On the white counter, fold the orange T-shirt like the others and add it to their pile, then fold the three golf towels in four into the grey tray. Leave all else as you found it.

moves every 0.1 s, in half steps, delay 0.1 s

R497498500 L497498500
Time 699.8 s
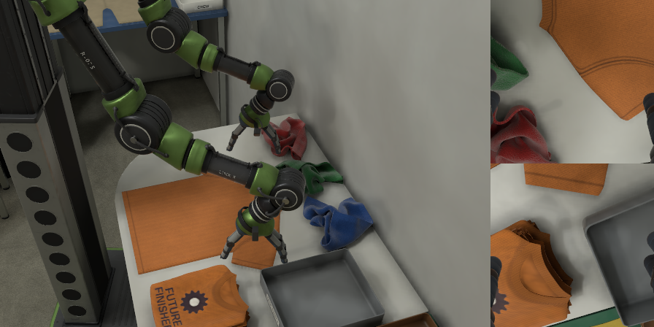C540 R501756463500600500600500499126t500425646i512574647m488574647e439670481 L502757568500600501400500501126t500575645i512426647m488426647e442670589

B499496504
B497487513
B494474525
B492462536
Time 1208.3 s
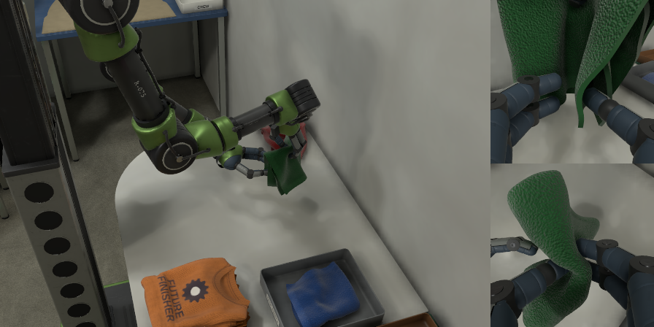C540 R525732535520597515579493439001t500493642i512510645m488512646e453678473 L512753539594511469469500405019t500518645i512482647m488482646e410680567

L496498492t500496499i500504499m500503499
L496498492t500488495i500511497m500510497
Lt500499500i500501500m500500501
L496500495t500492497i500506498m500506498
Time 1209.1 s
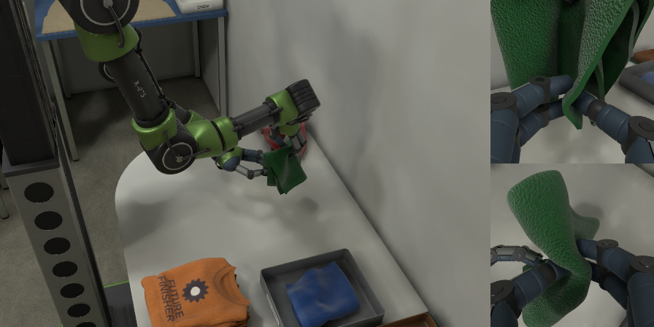C540 R525732535520597515579493439001t500493642i512510645m488512646e453678473 L511753538594511469469500405000t500506642i512492644m488493644e409680567

Lt500480488i500518491m500517492
L498498499t500479487i500519491m500517491
Lt500478486m500518491
Li500519490
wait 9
Rt500518490i500483492m500481491
Rt500513494i500488495m500486494
Rt500511495i500490495m500488495
R498496499t500503499i500496498m500494497
Rt500493502i500504500m500502500
Rt500489503i500507501m500505500
Rt500489503i500507501m500505501
Rt500492502m500505501
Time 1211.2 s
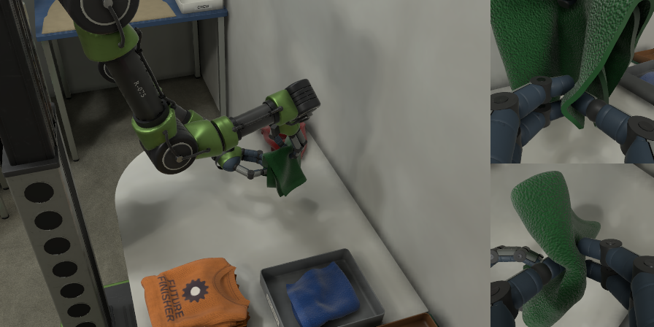C540 R525732535520597515579493439012t500486644i512515646m488515646e453678473 L511753538594511469469500405000t500506642i512493644m488494644e409680567

Rt500492501i500507500m500507500 L498498499501500498500
Rt500495500i500505500
R498496499t500495500i500506500m500506500 L496496502507500498500
Rt500495500i500507500m500507500 L492492507514500498500
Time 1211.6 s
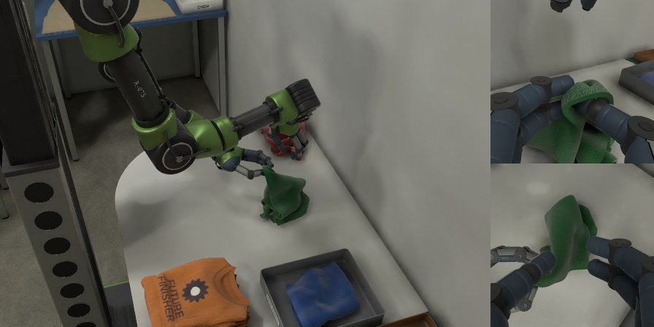C540 R525732535520597515579493439028t500476646i512521647m488521647e453678473 L511753538594511469469501405000t500506642i512493644m488494644e409680567

R497494498501498498500t500494500i500507500m500507500 L486488515521500499500
R496494495502496494500 L480482523523500500500
R498492486505492491500t500498500i500502500m500502500 L478476529524500498500
R501490476505488486500 L477472533524500498500
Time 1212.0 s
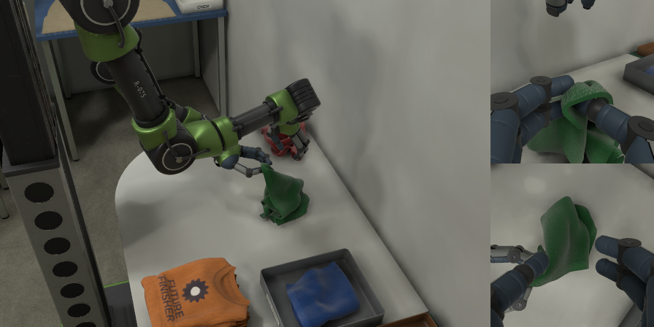C540 R525731535521596516579493440043t500470646i512529647m488529647e452678472 L510752540594513470468510406000t500505642i512493644m488494644e403681566

R504486462507486485500 L477470533524500498500
R507484452508484483500 L478468531524500498500
R508484443508484483500t500501500i500499500m500499500 L480468530527500498500
R508484440508484483500 L482466527530500498500
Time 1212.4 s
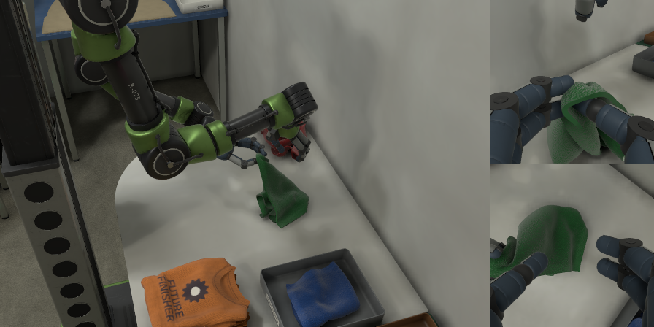C540 R526729530527594521583488445044t500469646i512530647m488530647e449679469 L506747545594516471468523408000t500505642i512493644m488494644e393680565

R505486441506484482500t500503499i500498500m500498500 L485464526535500497500
R503486444506484482500t500501500i500499500m500499500 L486462525538500496500
R498490453507484485500i500499500m500499500 L487458523538500496500
R494492465508486486500 L486454525538500496500
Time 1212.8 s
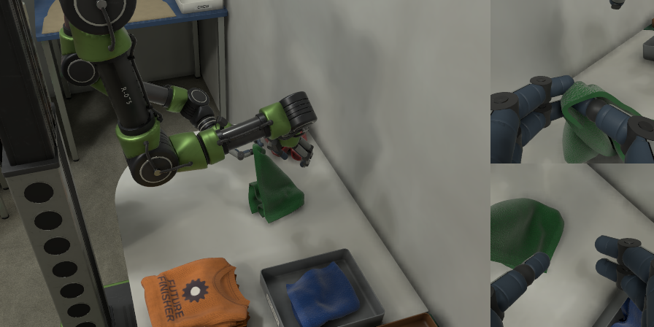C540 R527727520534590528586482453040t500471645i512528647m488528647e443680465 L504742550595520474468541414000t500505642i512493644m488494644e384680562

R489498479511486489500 L488450526540500498500
R479506491516486492500 L489448524540500498500
R470514502521486496500t500501500 L489448524540500498500
R463520512524486498500 L489446521538500496500
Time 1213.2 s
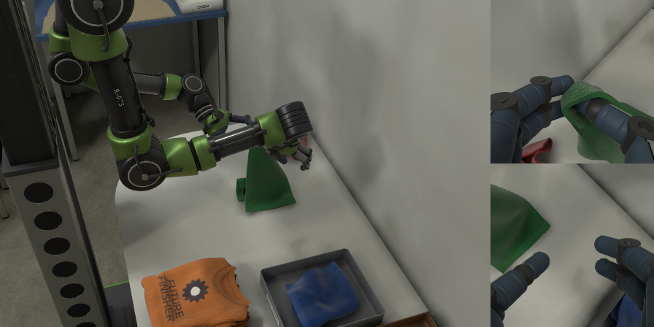C540 R527726516537586535588479458040t500471646i512528647m488528647e439680463 L502735554595523478469557424000t500505641i512493644m488494644e377678561

R459524514524488498500 L490444520538500496500
R459522514524488498500 L489444517538500496500
R459520511524490498500i500499500m500499500 L491444515540500498500
R461516511524492498500 L490444513540500498500
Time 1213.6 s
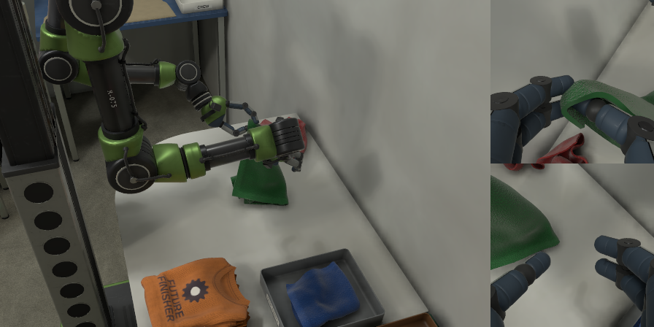C540 R520730519535579550591483463040t500471646i512528647m488528647e433681461 L501725558595526484470574440000t500505641i512493644m488494644e371676560

R460512510524492498500 L493446510540500498500
R461510508524492498500 L494446505538500496500
R461510508524494498500t500501500i500499500m500499500 L495448504538500496500
R462508506524496498500 L497446500538500496500
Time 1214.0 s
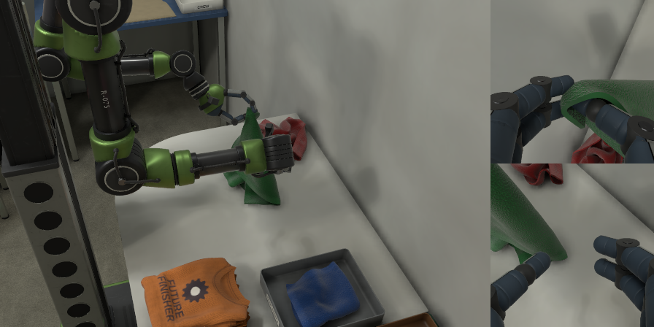C540 R514732521533571562593487465039t500471646i512527647m488527647e429681460 L500717560596527489471586459000t500505641i512493644m488494644e367675561

R464508508524496498500 L497446498538500496500
R462506506524498498500 L497444498535500497500
R464506508522498497500 L496442499535500497500
R464504508522500497500 L496440499535500497500
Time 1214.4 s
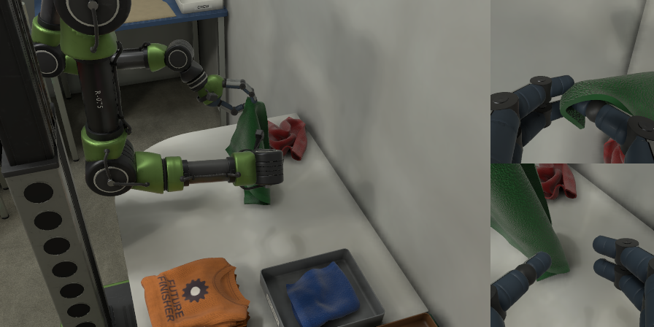C540 R508734522532561572594491466037t500472646i512527647m488527647e424680459 L500708560596527495472594478000t500505641i512493644m488494644e364674565

R467504507522500497500 L497438498535500497500
R467504507522502497500 L497438498535500497500
R467504507521504496500t500501500i500499500m500499500 L497438498535500497500
R467504507521506496500 L496438499535500497500
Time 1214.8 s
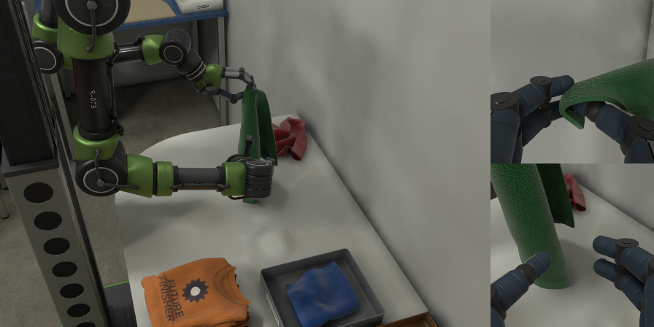C540 R502734524533551579593494465037t500472646i512527647m488527647e419680458 L499698560597526500474597498000t500505641i512493644m488494644e364674569

R467504507518506496500 L497440498535500497500
R467504507518506496500 L497444498535500497500
R468504508518506496500 L497448498537500498500
R468504508518508496500 L497452498537500498500
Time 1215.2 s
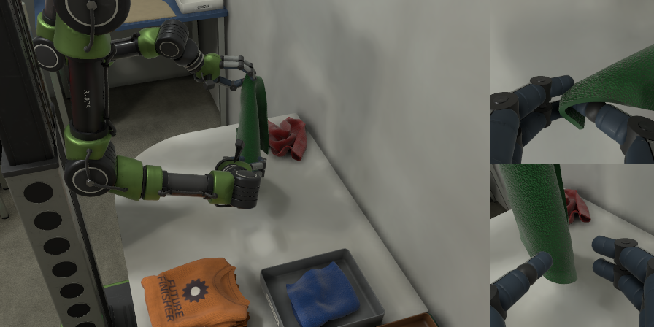C540 R497735526537541583592495461036t500473646i512526647m488526646e414679457 L499688560597524505476595517000t500505641i512493644m488494644e366675573

R470504510516508495500 L498456499535500497500
R470506507515510497500 L498462499535500497500
R470506507514510495500t500501500i500499500m500499500 L498470499535500497500
R470506507514512495500 L497478498535500497500
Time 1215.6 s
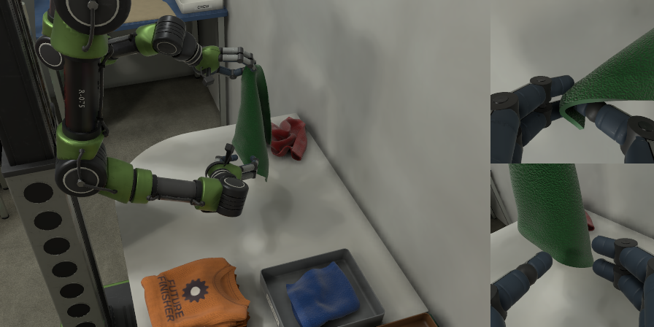C540 R493735527541533585590497457036t500473646i512526647m488526646e410678456 L499681560597521508477591534000t500505641i512493644m488494644e370675576

R470506507514512495500 L498484499531500499500
R471508505512512497500 L498490499524500498500
R472510504510514497500i500499500m500499500 L498494499516500499500
R472510504508514496500
